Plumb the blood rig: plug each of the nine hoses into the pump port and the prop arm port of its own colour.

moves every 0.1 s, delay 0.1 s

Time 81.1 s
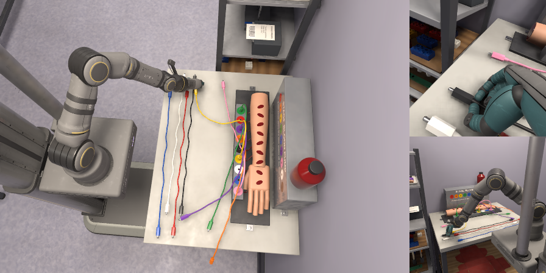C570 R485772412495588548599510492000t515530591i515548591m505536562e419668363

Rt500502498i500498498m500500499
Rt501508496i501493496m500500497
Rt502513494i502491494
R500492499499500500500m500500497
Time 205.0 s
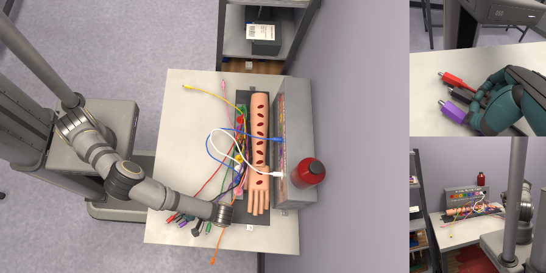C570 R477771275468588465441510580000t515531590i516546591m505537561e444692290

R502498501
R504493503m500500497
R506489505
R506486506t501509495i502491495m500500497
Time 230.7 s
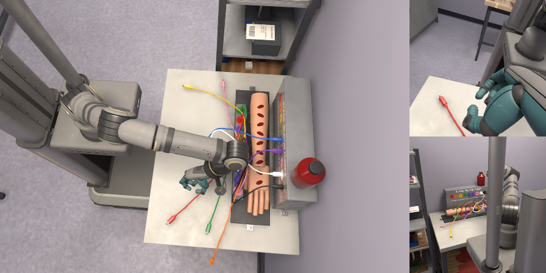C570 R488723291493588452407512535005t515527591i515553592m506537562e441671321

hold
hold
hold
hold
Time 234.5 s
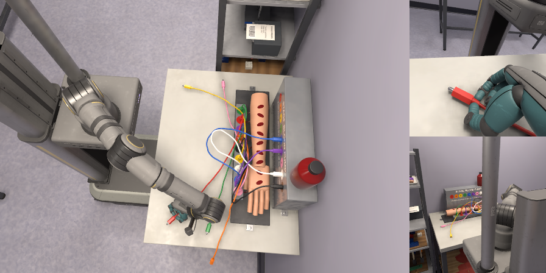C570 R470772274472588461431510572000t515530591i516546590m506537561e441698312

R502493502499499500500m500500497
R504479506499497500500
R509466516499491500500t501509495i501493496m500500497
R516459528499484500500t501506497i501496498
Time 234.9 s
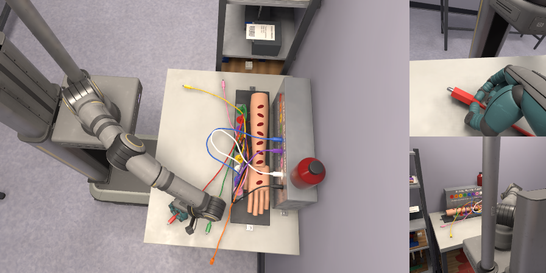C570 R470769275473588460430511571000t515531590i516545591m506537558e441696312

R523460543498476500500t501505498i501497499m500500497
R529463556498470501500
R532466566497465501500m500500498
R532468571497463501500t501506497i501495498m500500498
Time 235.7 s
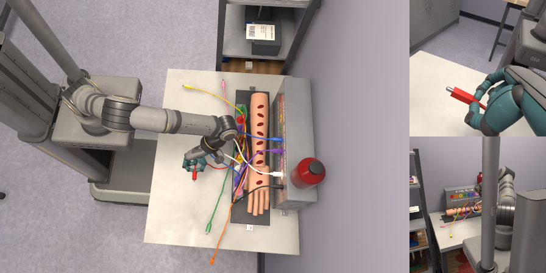C570 R489745313505585447401512510000t515531590i517546591m506538553e443670329

R512471578500472503500t501511494i499490494
R508472579500473503500i497492495
R508471577501471504500i497492496
R513469574501468503500
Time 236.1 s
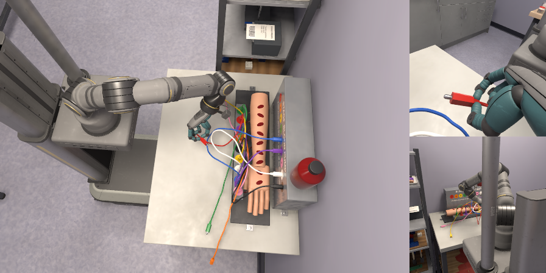C570 R493736339519585451403509477000t512533590i517546591m506538553e444665340

R524465566501462503500i502490495e501490534
R538461555501457503500e501493531
R552460543502453502500t503507496i501493496
R561463535502451501500t504509495i502492495
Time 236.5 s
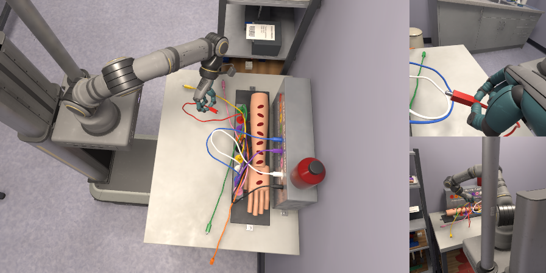C570 R503724361535586464422506438000t512532590i516546592m506538553e445661351

R569475527504453500500t504510495i502491495
R575492521505457499500t504511494i501490494
R577509514506462498500
R574521509507467498500
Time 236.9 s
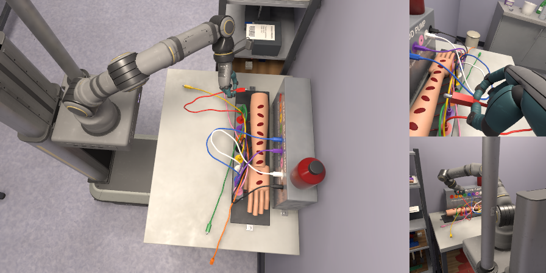C570 R525717372546588490462509408000t513532590i517545591m506538553e448663356

R563527505507474498500
R548531501505482498500
R534533499503490498500
R524535498
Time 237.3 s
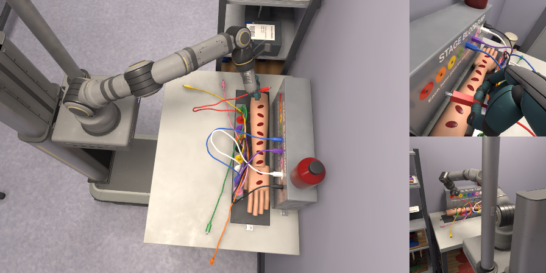C570 R545725375548587509490516402000t512532590i517545591m506538553e455673357

R516530497
R509519497t504509495i501491495
Rt503506497i500494497
Rt503505498i500495498
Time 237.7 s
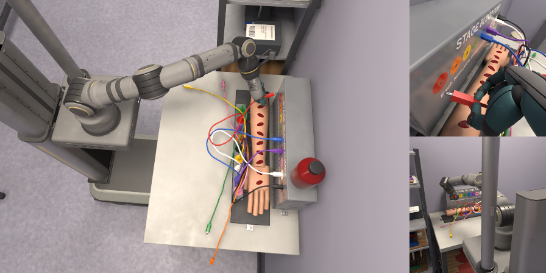C570 R551734374548587511493517402000t512532590i516546591m506538553e459680358

R500500499
hold
hold
hold
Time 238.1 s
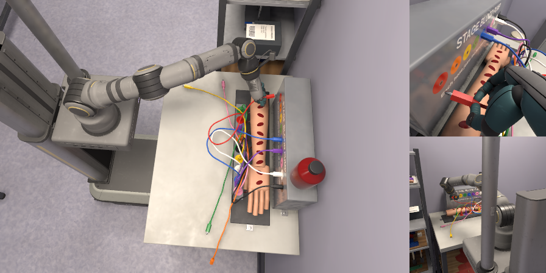C570 R551735374548587511493517402000t513531591i516546592m506538553e459680358

hold
hold
hold
hold
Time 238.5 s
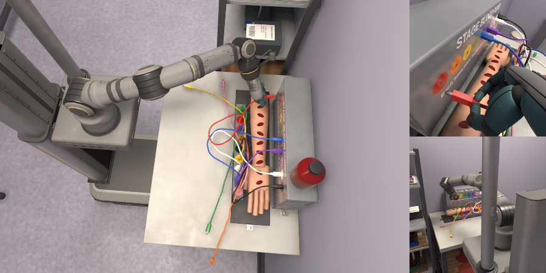C570 R551735374548587511493517402000t513531591i516546592m506538553e459680358

hold
R502500498501502501500
R504500496501504501500
R505501495501506502500
R505501495501507502500
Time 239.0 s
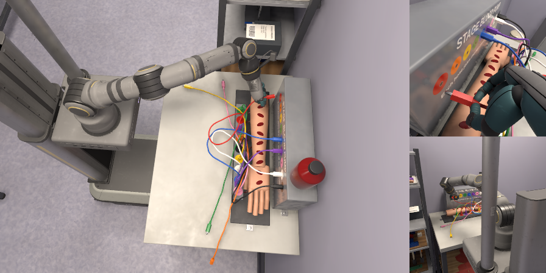C570 R551735374548587511491517402000t513531591i516546592m506538553e460682359

R505501496
R505500497500503500500
R505500498
R505500499
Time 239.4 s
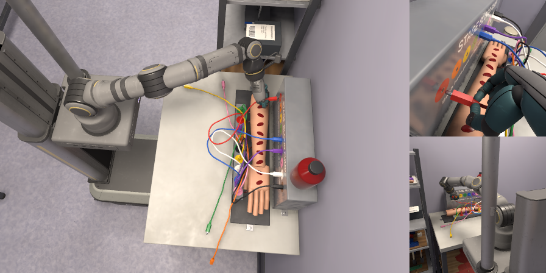C570 R553735373547588509484518403000t513531591i516546592m506538553e461686362

R504500499
R503499499
R502497500500498500500t502507496i501494496
R501494502500495499500t503508496i502493496
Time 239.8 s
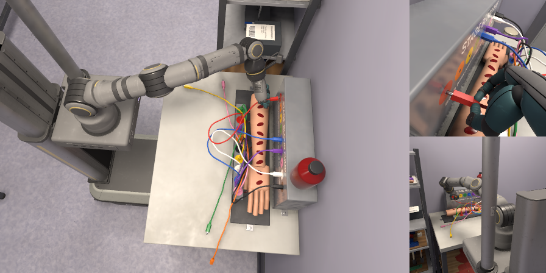C570 R554735372547588508484518403000t513531591i516546592m506538553e462687364

R501492503500493499500t503509495i502492495
R501492504500493498500t504510495i502491495
R502494503500495499500t503511494i501490494
Rt502512494i500489493
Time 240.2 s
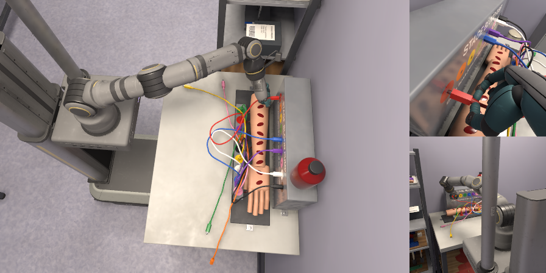C570 R554733373548587511490517402000t514532590i518546592m506538553e461685362

hold
Rt502510495i502490494
Rt502511494i502489493
hold
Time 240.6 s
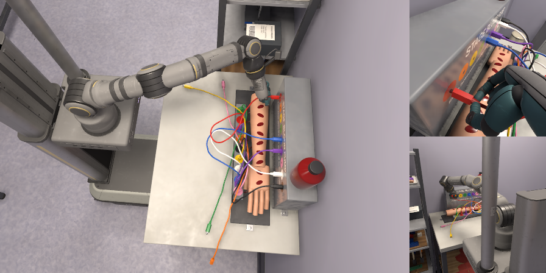C570 R554733374548587512492517402000t514532590i516546592m506538553e461684362

Rt502511494
hold
hold
hold
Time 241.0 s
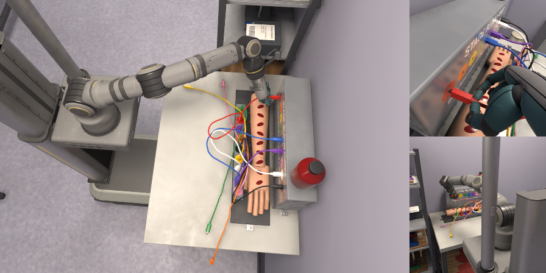C570 R554733374548587512492517402000t514532590i517547592m506538553e461684362

R505500501t502514492i501486491
R507500501t504521485i503480484m500500501
R510500502t505524481i505477479
R511500501t505524481
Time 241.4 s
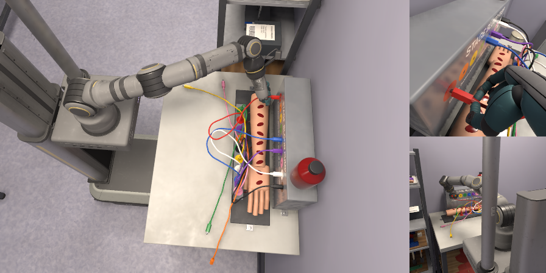C570 R555733374548587512492518402000t514533590i516547592m506538553e461685362

R513501501
R513502501m500500499
hold
hold
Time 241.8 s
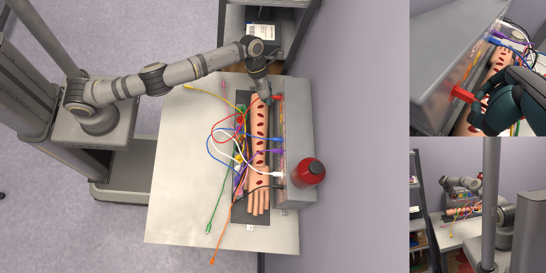C570 R556733374547587512492518402000t513534590i515547592m506538553e462688366

R508500500
R505500499
R503500498
R501500498
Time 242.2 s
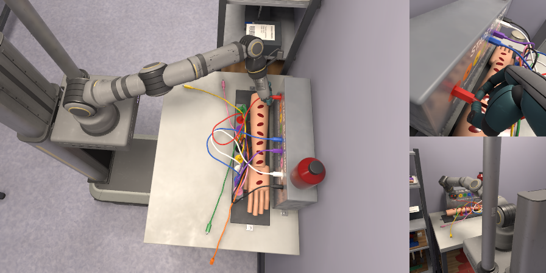C570 R556733374548587512492518402000t513534590i515548592m506538553e462688366

R500500498
hold
hold
hold
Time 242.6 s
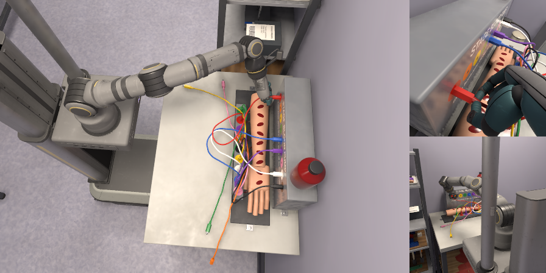C570 R556733374548587512492517402000t514534590i515547592m506538553e461686363

hold
R500500499
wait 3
Rt505522483i506477482
Rt503514491i503485490m500499503
Rt502500498i501498497m499500506
Rt501493501i499506500m499499508
Rt501493501i499506500m500500505
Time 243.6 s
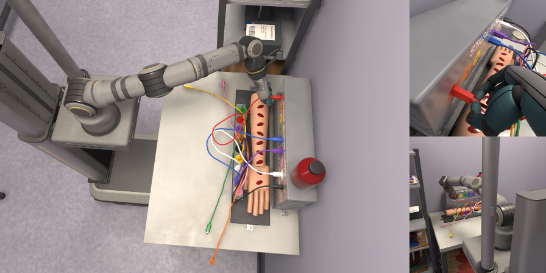C570 R556733374548587512492517402000t514532590i516547591m505537557e461686363

Rt500493501i498506500
Rt500497500i499503500m500500502
Ri500501500
Rt500501500i500499500
Rm500500501
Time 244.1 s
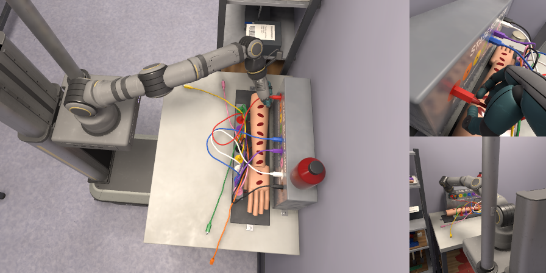C570 R556733374548587512493517402007t515526590i515553591m505537562e461686363

Re498495504
R498496499
R494487497e492481501
R488477497499497500500
R483469500495489499500
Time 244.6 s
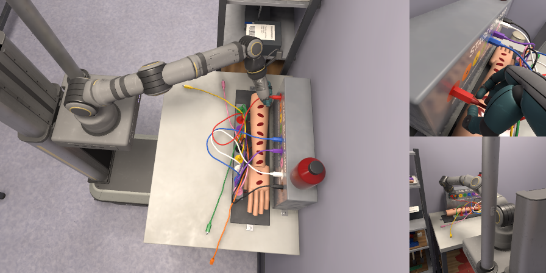C570 R555732374548587512493517402006t515526590i515553591m505537562e460683364

R478465507490479498500
R474467515485466496500
R471472521482456493500
R468480524482449490500
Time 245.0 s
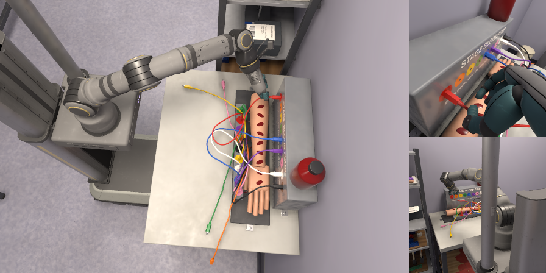C570 R549722376547587513512509401006t515526590i515553591m505537562e453669359

R466486527485446488500
R463491530491444488500
R460496532497442491500
R457504534503441495500
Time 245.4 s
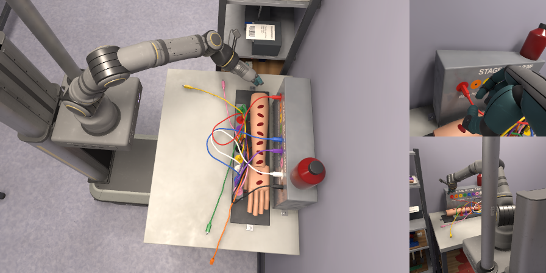C570 R539715385548584526565486425006t515526590i515553591m505537562e435653354

R454513534507441501500
R453521533508442508500
R453525529507442512500
R455526525503442514500
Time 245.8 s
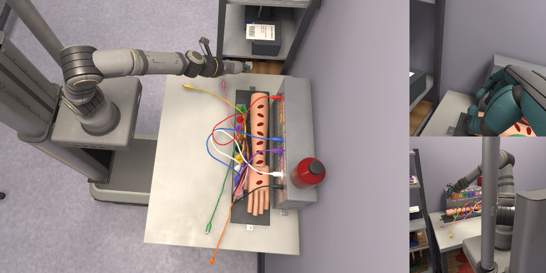C570 R524718397523581554597486481006t515526590i515553591m505537562e424648348

R457529521499442513500
R458534516495442511500
R460542511492443508500
R462554506490445503500
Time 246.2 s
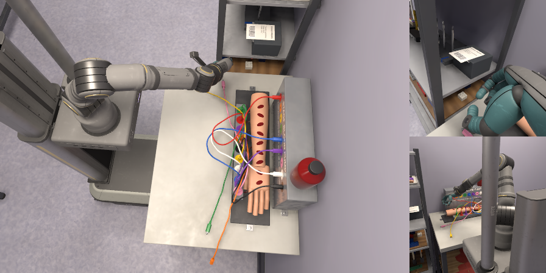C570 R507727405474581553590500544006t515526590i515553591m505537562e432653344

R464564502489448498500
R467568499491453495500
R470564498493461494500
R474555499496474495500
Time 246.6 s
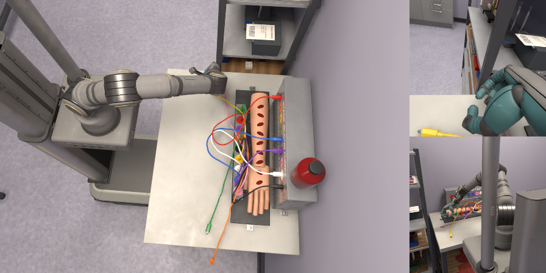C570 R494747406451585519548508587006t515526590i515553591m505537562e447665344

R479542500
R486525500
hold
R499502500500500500500
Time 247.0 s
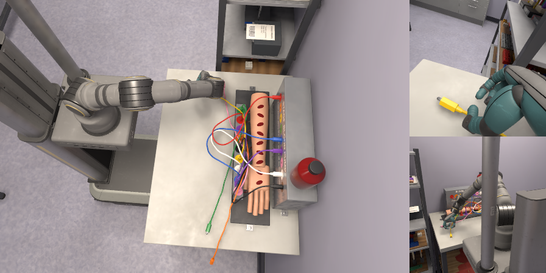C570 R487763405452588505528510596006t515526590i515553591m505537562e452672344

hold
R501499500
R500500499
R497506500
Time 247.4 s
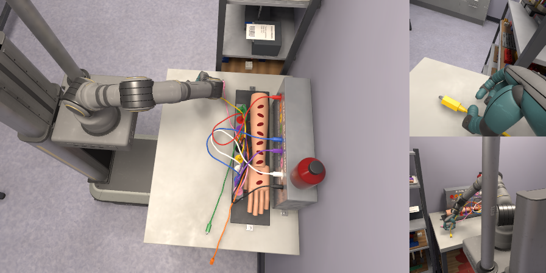C570 R486763405452588505527510596006t515526590i515553591m505537562e452672345

R494514500
R492519500499501499500
R492518500
R493515500
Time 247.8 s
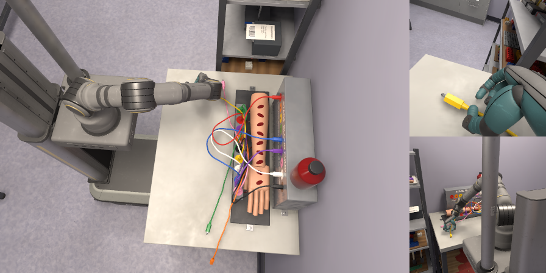C570 R485767405452588505528510596006t515526590i515553591m505537562e453674344

R494512500
R496509500
hold
hold
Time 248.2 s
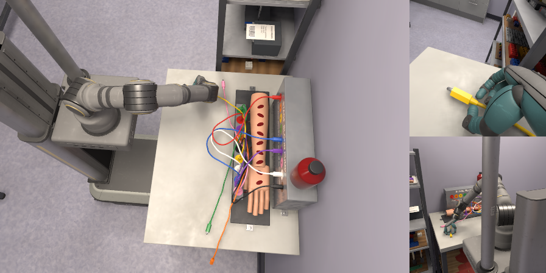C570 R483771406453588504528511595006t515526590i515552591m505537562e454675344

hold
Rt500502500i500498501
Rt500503500i500497501
Rt500503500
Rt500504500i500497502
Ri500497502
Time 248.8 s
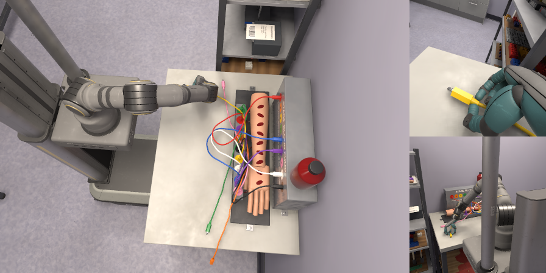C570 R483772406453588504528510595002t515528591i515549590m505537562e454675344

Rt500503500i500497501
Rt500501499i500499500
Rt501507496i501494497m500500498
Rt501511494i502491495m500500497
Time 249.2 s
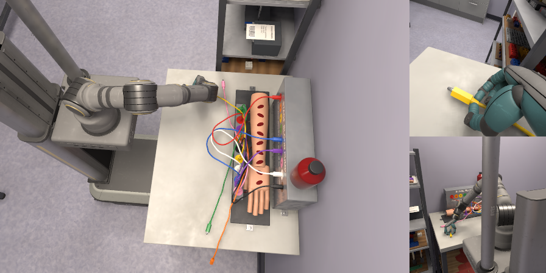C570 R483772406453588504528510595000t515530591i516547591m505537562e454675344

Rt501511494i502491495
R500499499m500500497
R502495499
R505490499t501509495m500500497
